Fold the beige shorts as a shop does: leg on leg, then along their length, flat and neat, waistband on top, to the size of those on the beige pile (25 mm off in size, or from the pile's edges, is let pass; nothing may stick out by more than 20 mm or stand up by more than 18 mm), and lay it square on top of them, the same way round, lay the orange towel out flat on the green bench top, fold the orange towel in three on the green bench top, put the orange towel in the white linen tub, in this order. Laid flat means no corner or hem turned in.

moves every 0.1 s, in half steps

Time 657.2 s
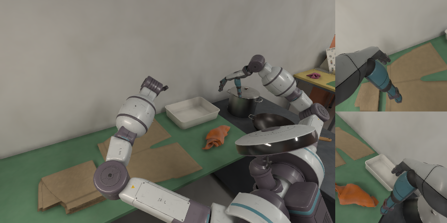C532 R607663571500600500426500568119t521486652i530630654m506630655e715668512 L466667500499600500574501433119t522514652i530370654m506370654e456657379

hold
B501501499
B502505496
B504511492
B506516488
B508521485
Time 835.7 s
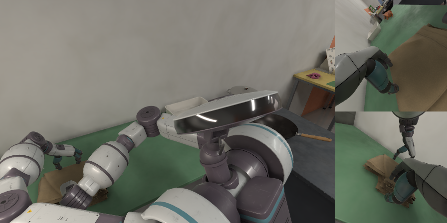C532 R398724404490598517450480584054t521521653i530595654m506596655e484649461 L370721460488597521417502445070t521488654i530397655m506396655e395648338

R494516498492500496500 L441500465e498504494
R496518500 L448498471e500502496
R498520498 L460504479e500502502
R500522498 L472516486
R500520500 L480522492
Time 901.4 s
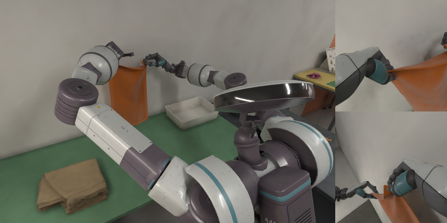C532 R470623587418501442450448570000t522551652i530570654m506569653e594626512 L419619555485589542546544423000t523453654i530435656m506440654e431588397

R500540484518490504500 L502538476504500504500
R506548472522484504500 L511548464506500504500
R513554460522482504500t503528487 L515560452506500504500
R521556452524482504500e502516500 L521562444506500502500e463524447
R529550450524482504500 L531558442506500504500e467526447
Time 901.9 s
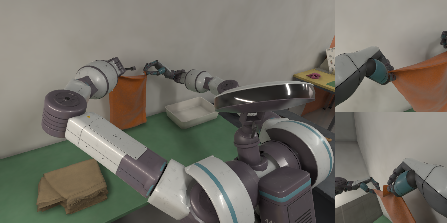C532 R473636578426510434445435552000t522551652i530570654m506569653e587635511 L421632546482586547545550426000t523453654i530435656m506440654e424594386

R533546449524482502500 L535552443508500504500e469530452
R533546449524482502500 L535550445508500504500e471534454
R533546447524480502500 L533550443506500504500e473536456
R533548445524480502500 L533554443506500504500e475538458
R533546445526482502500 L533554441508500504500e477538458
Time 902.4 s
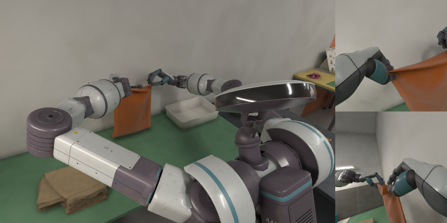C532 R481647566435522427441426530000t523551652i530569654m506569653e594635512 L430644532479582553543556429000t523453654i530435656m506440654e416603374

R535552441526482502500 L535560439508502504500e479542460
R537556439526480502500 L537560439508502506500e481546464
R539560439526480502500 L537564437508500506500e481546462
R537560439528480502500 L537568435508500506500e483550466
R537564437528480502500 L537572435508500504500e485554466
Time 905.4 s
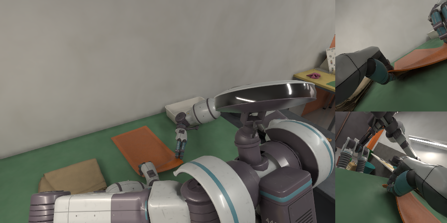C532 R525732490488580441485440422000t524550652i530569654m506568653e617643514 L475730455466575556539566435000t523453654i530435656m506440654e412664354

R508524484500494500500 L510524482498500498500
R508520486500494500500 L508520486498500498500
R506512490 L504512492
R502504496
hold
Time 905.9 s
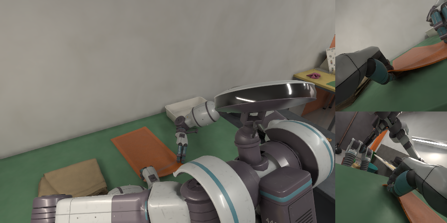C532 R527736487490580441488440421000t524550652i530569654m506568653e615645514 L477735452467576556539565435000t523453654i530435656m506440654e412667353

hold
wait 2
R500498496t501526489i499483493m500493498 L498498504t502468486i498522490m501508495e498492506
R498498492t500513495i499490497m500498500 L496496508t501478492i499514494m500503497
R498496492t498496500i499502500m500505501 L496494508t499495498i499497500m500494500
R500496492t498495501i500502501m500503501 L496496506t498497500i499500499m500495501
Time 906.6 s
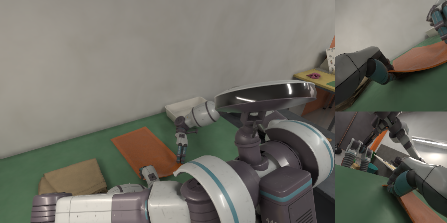C532 R527736486491580440488440421000t523549652i530569654m506569654e615645514 L476734453467576555539564434000t523452654i531433656m505438654e412665354

Rt498491501i500507501m500507501 L496496504t498501500i498497499m500492501
R502498498t499493501i500504501m500503501 L496496502t499499500i499501498m500495501
R504498502502504500500t499494500i500505500m500505500 L492496498498502500500t499503499i499498498m500493500
R508498506502508498500t500499500i500500499m501500500 L488498492t500500499i500500498m500499500
R514496512502508498500t500497500i500503500m500503500 L482498486498504498500t500504499i500497499m500498500
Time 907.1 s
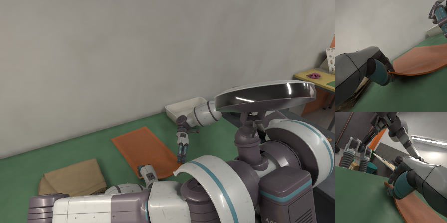C532 R528735486489581442485441421014t521540653i530575654m506575654e618643514 L474733453468577555539564433003t521453653i529430653m506429655e411664352

R520498518502508500500t500499500i500501500m500501500 L476500482498504498500i500498500
R522498522502508500500t500496500i500505500m500505500 L470498480498504498500t500506500i500495501m500496500
R524498520502508500500t500499500i500501500m500501500 L470498478498504498500t500503500i500498501m500498500e495488430
R522496518502508500500t500496500i500504500m500504500 L474496482498504498500t501505501i500495501m500495500e497490434
R520496514502510498500t500499500i500501500m500501500 L478496484498504498500t501502501i500498501m500498500
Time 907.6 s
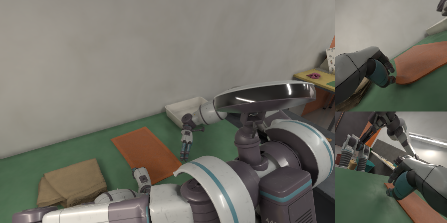C532 R533735491485582444479442421022t521537653i530579655m506579654e626642514 L467733448471579554537562431014t521460653i529425654m506425655e410660337

R516492510506518498500t500495500i500505500m500505500 L482490492494504496500t500505500i500495500m500495500
R516486506508528496500t501499500i500501500m500501500 L486486496488504494500t500501500i500499500m500499500
R516474504510534496500t501496500i500504500m500504500 L488474498486502494500t500503500i500496500m500496500
R514466502510534496500t500499500i500501500m500501500 L490466498486502494500t500501500i500499500m500499500
R510460500510534496500t500496500i500504500m500504500 L490460500486504492500t500504500i500496500m500496500
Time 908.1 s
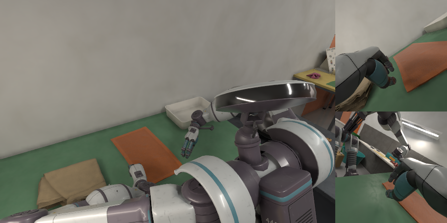C532 R537729493475586456456450425029t521533653i530583655m506583654e643635512 L464727446476585546538552424022t521463654i529421655m506421655e409652328

R506458498508532496500e580476479 L492460502486504492500t500507500i500494500m500494500e498458480
R504472498506520498500e552490485 L496474502i500494500m500494500
Re524500492
R500500502 L500500502498500500500
L498500502
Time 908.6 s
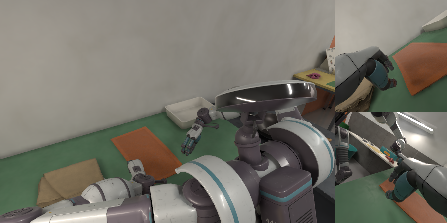C532 R537725493472588463447453429035t521530653i530585655m506586655e654632509 L463723446480588542539547421034t521469654i530415655m506415655e409646325

hold
R500498498500502500500i500501500
R500494496500514500500 L502496502498500498500i500499500m500499500
R500488496500526500500 L504494504494498496500
R502484494500532502500 L506490504492498496500t500501500
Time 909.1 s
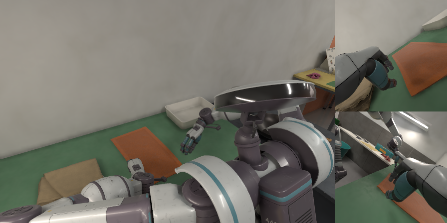C532 R537723493469588465440453435035t521530653i530586655m506586655e659632507 L463722447481589540540545420035t521470653i530414655m506414655e409646326

R502484492500532502500t500499500m500501500 L508492504492498496500
R500486492498532502500 L508494504492498496500
R498488492498534502500 L506494504492498496500i500499500m500499500
R498490492500534502500 L504494504492498496500
R498490490500534502500t500499500i500501500 L504494504490498496500t500501500
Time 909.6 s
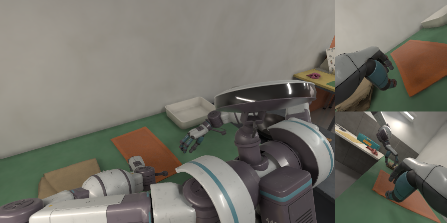C532 R536720492459588476424453455036t521530653i530586655m506587655e673632501 L465721448484593534543537418037t521470653i530413655m505413655e408644329

R498490488500532502500 L506494504490498496500
R498492490500532502500 L506496504492498498500
R498492490500534504500 L506498504492498498500
R496494488500534504500m500501500 L506498504492498496500t501501500i500499500m500499500
R496494488500532502500 L506496504492498496500
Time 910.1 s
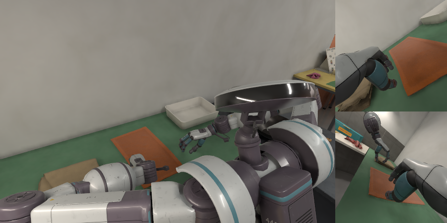C532 R535718489452587490415451483038t521529653i530587655m506587655e683634495 L467720448487596525545529416038t521471653i530413655m505412655e408642334

R496496488500532502500 L506496504492498496500
R494496488500534502500 L506498504492498496500t500501500
R494498488500534502500t500499500i500501500m500501500 L506500504492498496500
R496498488500532502500 L506500504492498496500
R496498488500532500500 L506500504494498496500i500499500m500499500
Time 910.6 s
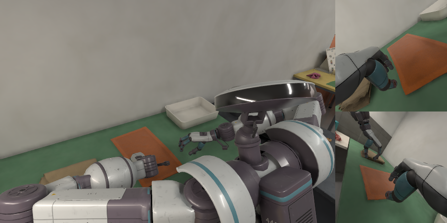C532 R534717487451587504413451509039t521528653i530588655m506588655e688640492 L469719449490598518548521415040t522472653i530412655m505412655e407640338

R492498488498532496500 L508500502494498498500e498492518
R490498488494530490500t500499500i500501500 L508502500494500498500e500490518
R490502490490528486500 L508502500494500496500
R490502490490528484500 L508504500494498496500t500501500
R490506488490528484500 L508504498494498496500
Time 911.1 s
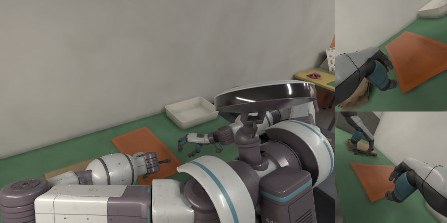C532 R532717484463592510415462535041t521528653i530589655m506588655e682640496 L471720449493599513549515414041t521472653i530411655m505411655e407638342

R490506488492528484500t501499500m500501500 L510504498496498498500
R490508488492528486500 L510504498496498498500
R490508488492528486500 L512506496494498496500t500501500i500499500
R488508488490528484500e427496535 L510506496494498496500
R488510488490528484500t500499500i500501500e419492535 L510508496494498498500
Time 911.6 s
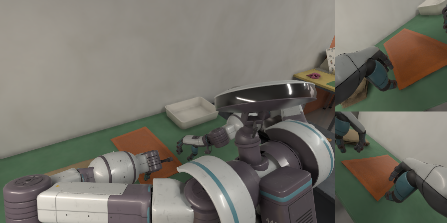C532 R530720481478597509423477559042t522527653i530589655m506589655e667640504 L474722448495600509551510415042t521473653i530410655m505411655e407639345

R486512488490528484500 L510508496494500498500
R488514488490528484500 L512508496494500496500m500499500
R488514488490528484500 L514508494494498496500
R488516486492528484500m500501500 L514510492494498496500
R486516486492530484500 L512510494494498498500
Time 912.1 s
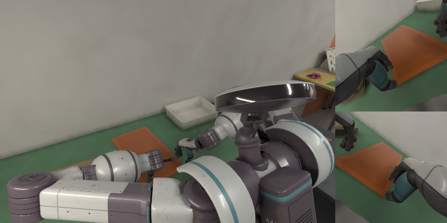C532 R528724478493600504439492579043t521526653i530590655m506590655e647641511 L478724446498600503552504415043t521474653i530410655m505410655e408639349

R486516488492528486500e420504517 L510510494496498498500e502496514
R490510494494516490500e448498509 L506506496498500498500
R496504498
R502500498
hold
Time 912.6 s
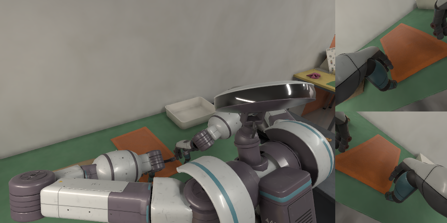C532 R527726476499600501447499585043t521526653i530590655m506590655e636642513 L479725446499600502553502415043t521474653i530410655m505410655e408639351

hold
hold
hold
L500502500
hold
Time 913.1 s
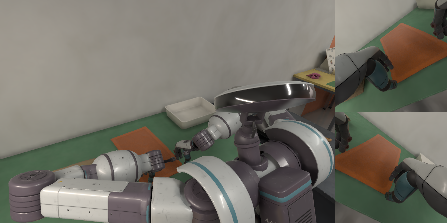C532 R527726476499600501447499585043t521526653i530590655m506590655e636642513 L479725446499600502553502415043t521474653i530410655m505410655e408639351

hold
hold
R496516502 L498516502
R494532502 L496530504
R494540502 L496536506
R494536504e488518498 L496532506
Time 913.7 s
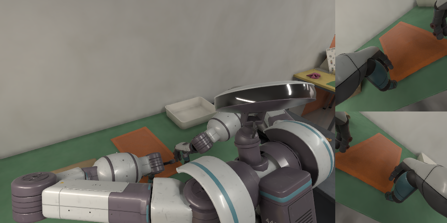C532 R526731476499600501447499585043t521526653i530590655m506590655e635645513 L478730446499600502553502415043t521474653i530410655m505410655e408642351

R496532502e492512500 L498528502
R498528500 L498526500
R500526500 L500524498
R500522500 L500520500e502506508
R500518500 L500516500
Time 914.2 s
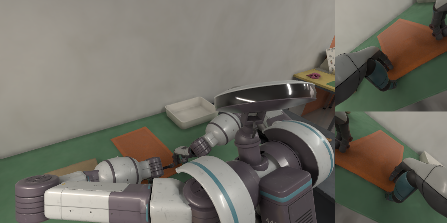C532 R525738477499600501447498585043t521526653i530590655m506590655e633649513 L478737446499600502553502415043t521474653i530410655m505410655e408645353

R500516500 L500514502
L500510500
R500506500
Ri500501500 Lm501499500
hold
Rt500502500i500499500m500499500 Lt500499500i500501500m500501500
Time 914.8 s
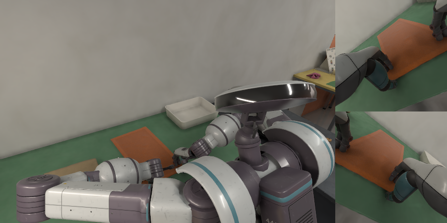C532 R525739477499600502447498585043t521526653i530590654m506590654e633651513 L478738447499600503553503415042t521474653i530411655m506411654e408646353

R500506502502500500500t500503500 Lt500496499i500502500m500501500
R498506504504500502500t500509499i500495500m500498500 L498506502t501491498i500505499m500503499
R498506504t501518496i500489498m500494499 L498506504t501482496i500511498m500505499
R498506506t502522495i500486497m500493498 L498506504t501481496i500513497m500506499
R496506506t503526492i500482495m500490497 L498506504t502476493i500517496m500509498
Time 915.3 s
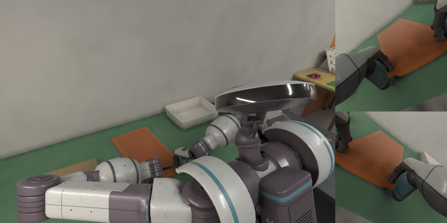C532 R525740477498600504447496585026t522538651i530583654m506586654e633651512 L477738447499600503553503415025t522462651i530417653m506414653e408646353

R498504506t502521493i500485496m500491498 L498504504t502479493i500515496m500509498
R498502504t501515495i500488497m500493499 L498504504t502484495i500512497m500508499
R498500504t501513496i499489497m500494500 L498502504i500512497m500505500
R498502504i499488496m500495499 L498502504t501486495m500505500
R498502506t501514495i499487496m500495499e496494500 L496504504i500513496
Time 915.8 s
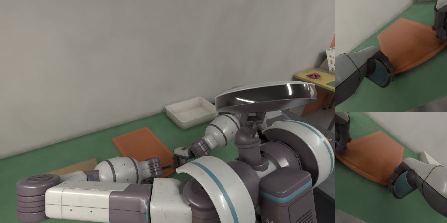C532 R524740478498600504447496584002t523552648i530574652m506575652e633651512 L477738448499600502553502415003t523449649i530426652m506425652e408646354

R496502506t501513495m500495499e496494502 L496504506t501487495i499513496m500504499
R496502506t501514495i500485496e496496500 L496504506t501485495i499514496m500505500
R498504506t502516494i500484495m501495499 L496504506t501484494i499514495m500504499
R498504506t502517494i500484495m501495499 L496504506t502482493i500516495m500505499
R498504506t502519492i500482493m501494498 L496506504t502479492i500518494m500506498
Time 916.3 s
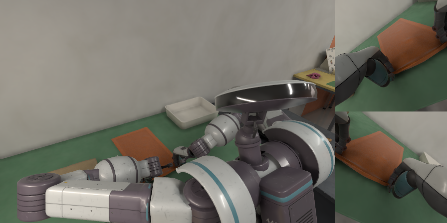C532 R523740479497600504447496584000t523552649i530573653m506572652e633650513 L476738450499600502553502415001t523449650i529426653m506429652e408645354

R496504506m500494498 L496506504
Rt501518493i499483494 L498506504
Rt501517493 Lt501480493
Rt501519492i499482493 Lt501479491i499518493m501505498
Rt502521491i499481493m500494498 L498506502t502478490i499520492m501506498
R500506504t502522491 Lt502477490
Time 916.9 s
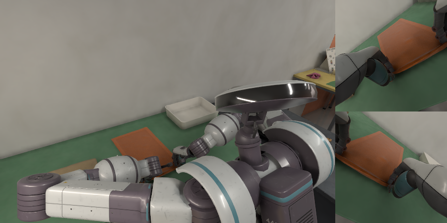C532 R523740480497600504447496584000t523552650i530573654m506570652e633650513 L476738450499600502553502415000t523449651i529426654m506430652e408645354

Rm500493498 Li500521492
Ri500480492 Lm500506498
Rt502523490i500479492m501493497
L498508502t502476490
R500504502m501493497 L498506502i500521492m501507497
R498496504498502498500t502524490 L496498504498500498500
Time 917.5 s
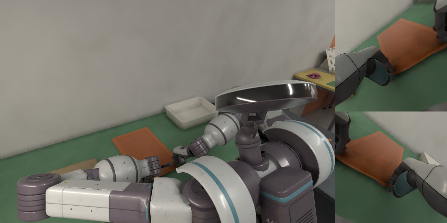C532 R523739480497600504447496584000t523551650i528572654m506569653e633650513 L476738450499600502553502415000t523449651i528427654m506431653e408645354

R496486508 L494488506496500498500i501522491
R494476512496500498500m500492497 L492478510494498498500t503475489
R494470514496500496500t503524489i501478491e502470504 L492470514e498474508
R492468516494500496500t503525489e498466504 L492466516496500498500m500507497
R488466520494500496500 L490466520494502496500
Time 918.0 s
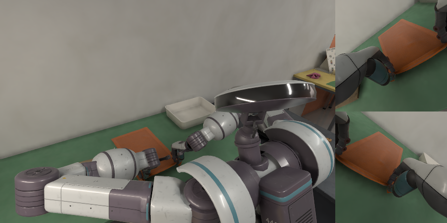C532 R521733483500600499447501585000t523552651i530572655m505569653e633645513 L474731453501600498553498415000t525448651i532427655m506434652e408640355

R486466524494500496500m501492496 L486466524494500496500i497523491
R482464526494500496500i499477491 L482464528494500496500
R482464528494500496500 L482464530494500496500t503477490
R479464532494500496500e496466502 L479464532494500496500e502470512
R477466536492500496500t501526488m500491496e494466502 L479464536494500496500m500503499e502468516
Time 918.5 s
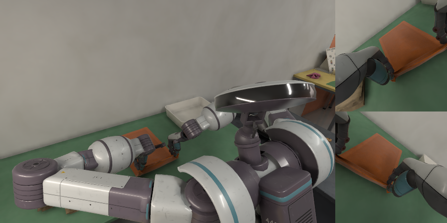C532 R516723491504600494447507585000t525551651i533571655m506568653e632637514 L469722461505600493553491415000t520446651i528427655m506437651e408634357

R475466538492500496500e492470502 L475466538492500496500t505476489i501524490
R475470540492500496500e488478500 L475470540492500496500
R473470544494500496500e486480500 L473470544494500496500
R471474546492500496500t500527488e486480502 L471474546494500496500
R471482546492500496500e482484502 L469480546492500496500
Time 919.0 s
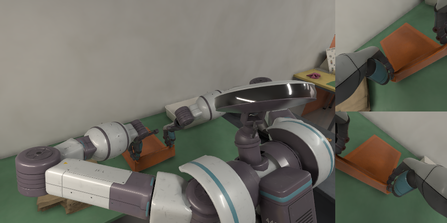C532 R510716501508599486448516584000t525551652i533571655m505567653e629631514 L462714471509599486552483416000t520446651i528427655m506437651e409627362

R469490550492500496500 L469490548492500496500
R467500549494500496500 L469502550494500496500
R469516548494500494500 L471518548494500496500
R469522546492500496500 L471520548494500496500
R471524546492500496500i496477491e470510502 L471524546494500496500e509506536
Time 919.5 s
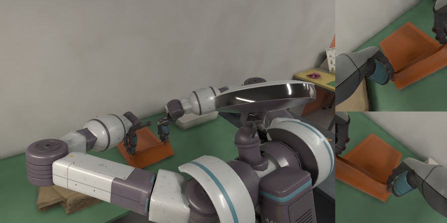C532 R502718514513597479449524582000t525551652i533571655m505567653e622631515 L455716484513597479551475418000t520445650i528427655m506437651e411628371

R473526544494500496500e468508501 L473528542494500496500e511506538
R475528540494500496500t501528488e468512499 L475528540494500496500
R477532536494500498500i500477490m501492497e470518500 L477530536494500496500
R479530534494500498500 L479530534496500498500i501525490
R482534530496500496500t502529487i500476490 L482534530496500498500
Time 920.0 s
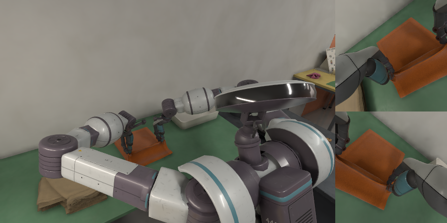C532 R496726523516595473450532580000t525552652i533570655m505564652e613635515 L449724493517595473550468419000t520442649i530432654m506437651e414630381

R482530528496500496500m501492497 L482530528496500498500
R484530524496500498500 L484530524496500496500i499519492m501504498
R488530522496500498500m501496498 L488530522496500498500
R490528518496500498500 L490530518496498498500
R492528512496500498500 L494526512496500498500t504479490
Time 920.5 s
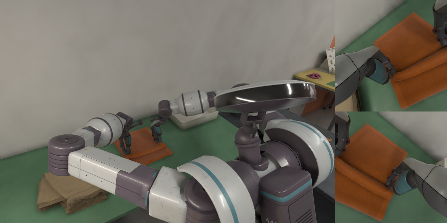C532 R493733528519593469450536579000t522559650i535565654m506561651e607640514 L445731498519593469549464421000t521442650i533434654m507437651e417636388

R494520508 L496520506
Rt503521490 L498510502500500500500
R500500500500500500500i494483492
Rt501513494i494488495m500498500
Rt500506497i495492497m499501501
